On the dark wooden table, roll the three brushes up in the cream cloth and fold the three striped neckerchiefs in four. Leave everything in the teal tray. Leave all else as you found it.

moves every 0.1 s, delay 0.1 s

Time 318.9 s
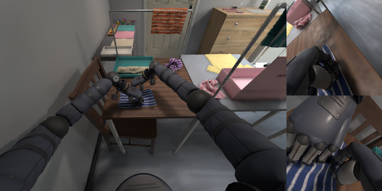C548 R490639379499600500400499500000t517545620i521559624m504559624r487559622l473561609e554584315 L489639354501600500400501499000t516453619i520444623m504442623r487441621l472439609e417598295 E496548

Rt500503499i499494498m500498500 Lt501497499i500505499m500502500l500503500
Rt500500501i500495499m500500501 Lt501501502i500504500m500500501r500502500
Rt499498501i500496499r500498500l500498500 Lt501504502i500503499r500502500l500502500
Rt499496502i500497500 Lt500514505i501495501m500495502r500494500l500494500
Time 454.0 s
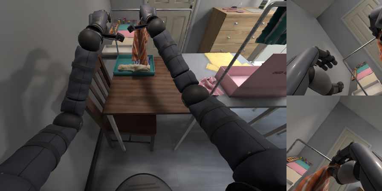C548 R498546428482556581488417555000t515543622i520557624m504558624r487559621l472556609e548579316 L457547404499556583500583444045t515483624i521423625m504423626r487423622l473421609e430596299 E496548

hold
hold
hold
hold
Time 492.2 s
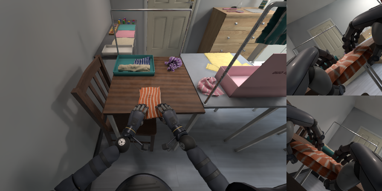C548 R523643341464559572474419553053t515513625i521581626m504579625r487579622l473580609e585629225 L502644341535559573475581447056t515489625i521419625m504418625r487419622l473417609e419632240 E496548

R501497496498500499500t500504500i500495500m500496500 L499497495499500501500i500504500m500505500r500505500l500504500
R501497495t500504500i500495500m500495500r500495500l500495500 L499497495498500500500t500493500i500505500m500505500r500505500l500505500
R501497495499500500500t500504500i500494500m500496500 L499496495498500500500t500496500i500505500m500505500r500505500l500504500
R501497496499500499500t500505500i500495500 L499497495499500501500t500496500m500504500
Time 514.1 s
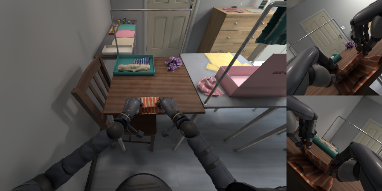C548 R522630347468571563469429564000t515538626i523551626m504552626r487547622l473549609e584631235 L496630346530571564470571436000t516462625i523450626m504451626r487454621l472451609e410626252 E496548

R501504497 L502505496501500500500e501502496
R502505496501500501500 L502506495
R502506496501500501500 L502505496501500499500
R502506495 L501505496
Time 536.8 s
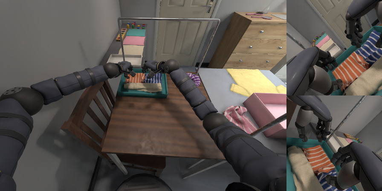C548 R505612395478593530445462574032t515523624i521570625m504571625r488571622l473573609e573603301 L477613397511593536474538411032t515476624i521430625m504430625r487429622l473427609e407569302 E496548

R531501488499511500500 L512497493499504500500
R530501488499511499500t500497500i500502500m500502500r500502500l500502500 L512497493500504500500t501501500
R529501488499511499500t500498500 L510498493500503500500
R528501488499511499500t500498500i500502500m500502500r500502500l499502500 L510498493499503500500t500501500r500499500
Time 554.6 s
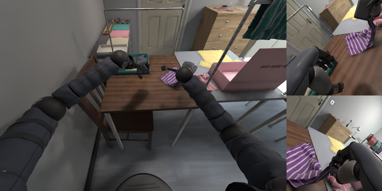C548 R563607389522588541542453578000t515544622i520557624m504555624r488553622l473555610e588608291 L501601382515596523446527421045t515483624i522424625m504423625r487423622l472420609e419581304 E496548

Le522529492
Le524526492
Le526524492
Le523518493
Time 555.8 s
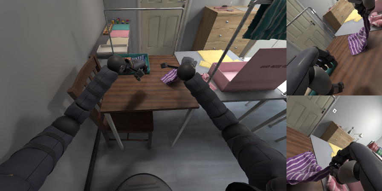C548 R559598389519586547534449579000t515544622i520557624m504555624r488553622l473555610e589606292 L497602378518594528448533421045t515483624i522424625m504423625r487423622l472420609e426600296 E496548

R488473499505491499500 L490503487503499497500
R489473499504491499500 L490503487504499498500
R488473499504491499500 L490503487504499498500
R488473499505492499500 L490502487504499497500
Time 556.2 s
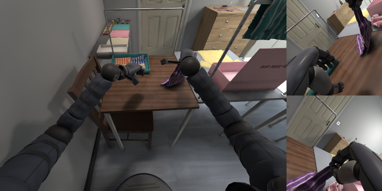C548 R553586389514582555521443579000t515544622i520557624m504555624r488553622l473555610e591603294 L493603373521592533451539422045t515483624i522424625m504423625r487423622l472420609e420605290 E496548

R488473499505492498500 L490502487504499497500t500501500i499499500m500499500r500499500
R487474497505491499500 L491503488503500498500
R485475495504492500500e503490506 L492503489503501498500m500499500l500499500
R484475494504492500500 L493502490504501497500i500499500
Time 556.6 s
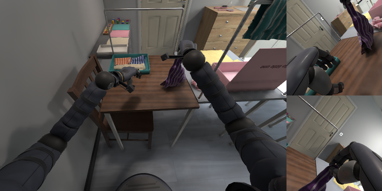C548 R547575388508578562511437577000t515544622i520557624m504555624r488553622l473555610e591600296 L489604368524589538453545424046t515484624i521423625m504423625r487422622l472420609e415609283 E496548

R485475494504492500500 L493502490504500497500m500499500
R485475494504492500500 L493503490504500498500
R485475494504492500500 L494502489504501498500t500501500i500499500r500499500l500499500
R485476494504493501500 L494502490504501497500
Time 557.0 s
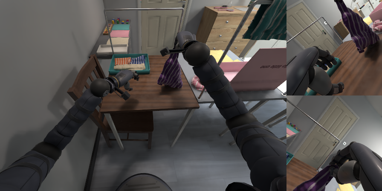C548 R540564386501574567502433574000t515544622i520557624m504555624r488553622l473555610e592596299 L486605363528586544454552428047t515484624i521422625m504422625r487422622l472419609e410613277 E496548

R485476494504493501500 L493503490504501497500
R484475494504492500500 L493503489503501498500
R484475494504492500500 L493502489503501498500t500501500i500499500m500499500r500499500
R485475494504492500500 L493502490504501497500
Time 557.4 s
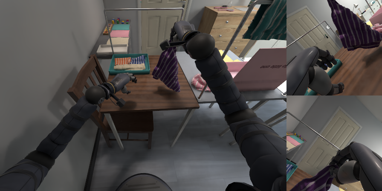C548 R533553383493570571494428569000t516544622i520557624m504555624r488553622l473555610e590593302 L484606359532582548455557431048t515485624i521422625m504422625r487421622l472419609e406615270 E496548

R487477494503493500500 L494502491504501497500
R492486496502495500500 L497501494
R497495499 L499500498
hold
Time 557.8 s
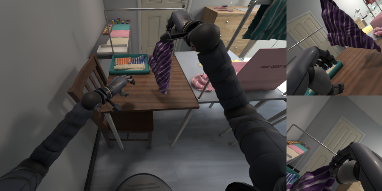C548 R529545381487567573488426566000t516544622i520557624m504555624r488553622l473555610e589589305 L482606356535579551456562434050t515485624i521421625m504421625r487420622l472419609e403617264 E496548

hold
hold
hold
hold
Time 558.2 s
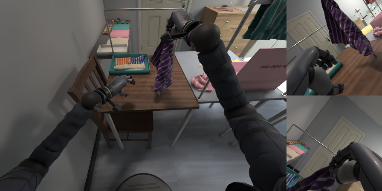C548 R529545381487567573488426566000t516544622i520557624m504555624r488553622l473555610e589589305 L482606356534579551456561434050t515485624i521421625m504421625r487420622l472419609e403617264 E496548

hold
hold
hold
hold
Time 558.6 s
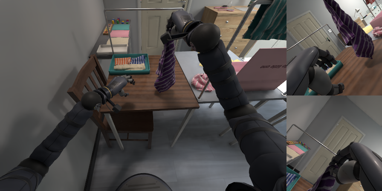C548 R529545381486567573488426566000t516544622i520557624m504555624r488553622l473555610e589589305 L482606356534579551456561434050t515485624i521421625m504421625r487420622l472419609e403617264 E496548

hold
hold
hold
hold
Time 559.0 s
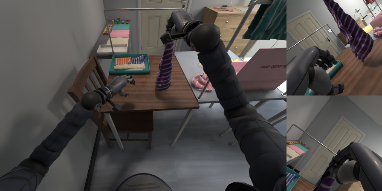C548 R529545381487567573488426566000t516544622i520557624m504555624r488553622l473555610e589589305 L482606356534579551456561434050t515485624i521421625m504421625r487420622l472419609e403617264 E496548

hold
hold
hold
hold
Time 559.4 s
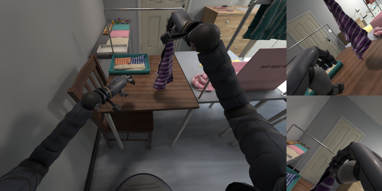C548 R529545381487567573488426566000t516544622i520557624m504555624r488553622l473555610e589589305 L482606356534579551456561434050t515485624i521421625m504421625r487420622l472419609e403617264 E496548

hold
hold
hold
hold
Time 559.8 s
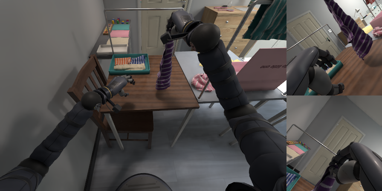C548 R529545381487567573488426566000t516544622i520557624m504555624r488553622l473555610e589589305 L482606356534579551456561434050t515485624i521421625m504421625r487420622l472419609e403617264 E496548

hold
hold
hold
hold
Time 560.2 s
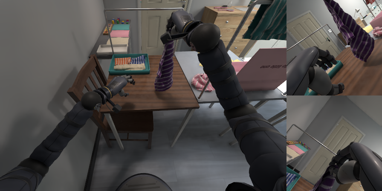C548 R529545381487567573488426566000t516544622i520557624m504555624r488553622l473555610e589589305 L482606356534579551456561434050t515485624i521421625m504421625r487420622l472419609e403617264 E496548

hold
hold
hold
hold
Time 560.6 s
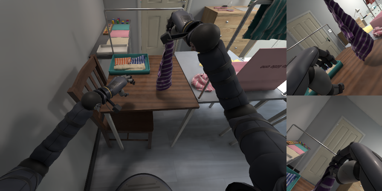C548 R529545381487567573488426566000t516544622i520557624m504555624r488553622l473555610e589589305 L482606356534579551456561434050t515485624i521421625m504421625r487420622l472419609e403617264 E496548

hold
hold
hold
hold
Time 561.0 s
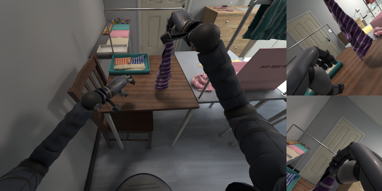C548 R529545381487567573488426566000t516544622i520557624m504555624r488553622l473555610e589589305 L482606356534579551456561434050t515485624i521421625m504421625r487420622l472419609e403617264 E496548

hold
hold
hold
hold
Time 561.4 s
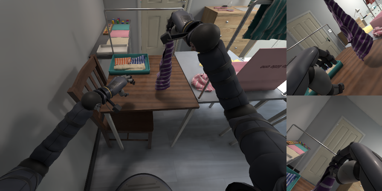C548 R529545381487567573488426566000t516544622i520557624m504555624r488553622l473555610e589589305 L482606356534579551456561434050t515485624i521421625m504421625r487420622l472419609e403617264 E496548

hold
hold
hold
hold
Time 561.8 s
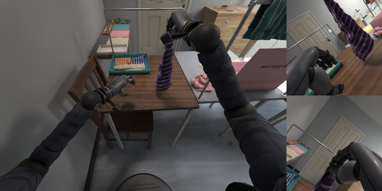C548 R529545381487567573488426566000t516544622i520557624m504555624r488553622l473555610e589589305 L482606356534579551456561434050t515485624i521421625m504421625r487420622l472419609e403617264 E496548

hold
hold
hold
hold
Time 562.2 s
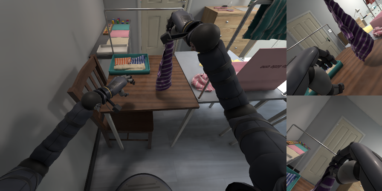C548 R529545381487567573488426566000t516544622i520557624m504555624r488553622l473555610e589589305 L482606356534579551456561434050t515485624i521421625m504421625r487420622l472419609e403617264 E496548

hold
hold
hold
hold
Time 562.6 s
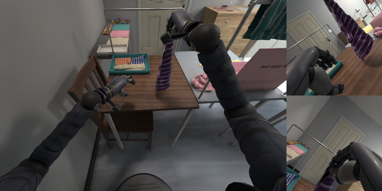C548 R529545381487567573488426566000t516544622i520557624m504555624r488553622l473555610e589589305 L482606356534579551456561434050t515485624i521421625m504421625r487420622l472419609e403617264 E496548

hold
hold
hold
hold
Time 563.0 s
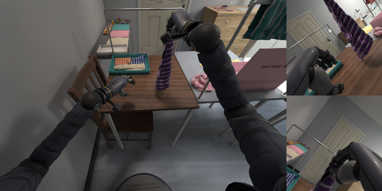C548 R529545381487567573488426566000t516544622i520557624m504555624r488553622l473555610e589589305 L482606356534579551456561434050t515485624i521421625m504421625r487420622l472419609e403617264 E496548

hold
hold
hold
hold
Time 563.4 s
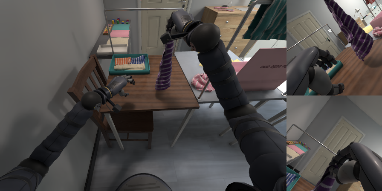C548 R529545381487567573488426566000t516544622i520557624m504555624r488553622l473555610e589589305 L482606356534579551456561434050t515485624i521421625m504421625r487420622l472419609e403617264 E496548

hold
hold
hold
hold
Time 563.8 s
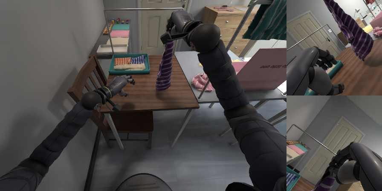C548 R529545381487567573488426566000t516544622i520557624m504555624r488553622l473555610e589589305 L482606356534579551456561434050t515485624i521421625m504421625r487420622l472419609e403617264 E496548

hold
hold
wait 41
L506498502497496495500
L512496505494493490500
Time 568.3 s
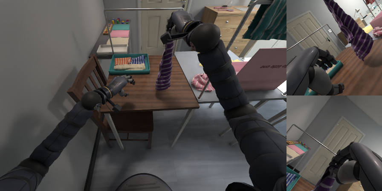C548 R529545381487567573488426566000t516544622i520557624m504555624r488553622l473555610e589589305 L482606356534579551456561434050t515485624i521421625m504421625r487420622l472419609e403617264 E496548

L516496507493492487500
L515496507493492487500
L515496506492492488500
L514495506493492488500
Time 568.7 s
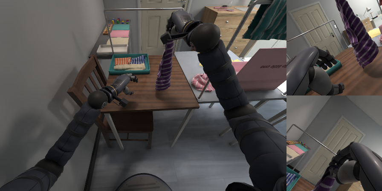C548 R529545381487567573488426566000t516544622i520557624m504555624r488553622l473555610e589589305 L488605358543577547475560424050t515485624i521421625m504421625r487420622l472419609e415623265 E496548

L514495506493491488500e527506503
L515496506493491487500e520503506
L515496506493492487500e517501507
L515496506493492488500m500501500e517500507
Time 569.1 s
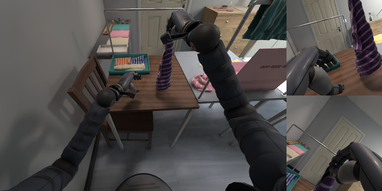C548 R529545381487567573488426566000t516544622i520557624m504555624r488553622l473555610e589589305 L493603361550574545493555417050t515485624i521421625m504421625r487420622l472419609e426626267 E496548

L515495506493492488500e517498508
L515496506492492488500e516498508
L515496506492492488500e516498508
L515496506493492487500e515497508
